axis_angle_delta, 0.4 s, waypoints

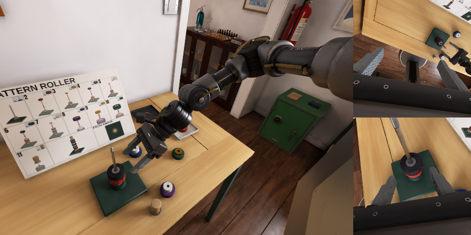R 502 -112 120, 26 70 -67, 94 -35 0, 68. L 571 158 513, 0 0 -100, 0 -100 0, 110. Camera 205 89 582, 45 -64 -62, -76 -64 11

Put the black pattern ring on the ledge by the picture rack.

right position: 1.6 4.4 -2.2
left position: 0.0 0.0 0.0
